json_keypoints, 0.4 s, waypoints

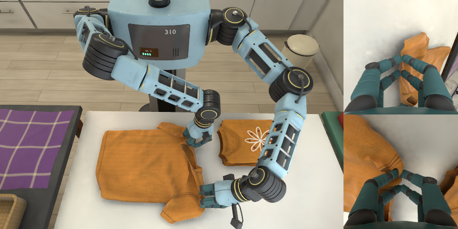R 365 134 28, 3 -9 -100, -31 95 -9, 0, tips 19 -9 129, 19 6 127, -19 5 128, -19 -5 128. L 572 154 39, 1 -57 -82, 1 -82 57, 0, tips 19 10 129, 19 -4 127, -19 -6 128, -19 8 129. Base. Camera 715 58 749, -54 -2 -84, -2 100 -1
{"right": {"points": [361.5, 143.8, 147.8, 367.9, 124.0, 29.2, 361.8, 143.0, 27.4], "thumb": [18.5, -9.4, 128.8], "index": [18.6, 5.8, 127.4], "middle": [-18.6, 4.9, 127.8], "ring": [-18.6, -5.0, 127.9]}, "left": {"points": [571.2, 222.0, 137.9, 572.1, 145.4, 44.9, 571.9, 161.9, 33.5], "thumb": [19.3, 9.5, 128.9], "index": [18.6, -4.3, 127.2], "middle": [-18.6, -6.4, 128.4], "ring": [-18.6, 7.9, 128.9]}, "base": [0.0, 0.0, 0.000]}

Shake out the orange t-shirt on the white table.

{"right": {"points": [361.3, 146.2, 144.4, 367.8, 126.5, 25.8, 361.6, 145.4, 24.0], "thumb": [18.7, 9.2, 118.9], "index": [18.6, -17.8, 113.0], "middle": [-18.6, -19.0, 112.4], "ring": [-18.6, 18.0, 113.0]}, "left": {"points": [572.4, 237.3, 125.9, 573.3, 152.6, 40.3, 573.1, 168.0, 27.4], "thumb": [18.6, -7.4, 119.6], "index": [18.6, 19.0, 111.8], "middle": [-18.6, 19.7, 111.4], "ring": [-18.6, -18.3, 111.3]}, "base": [0.5, -0.1, 0.000]}
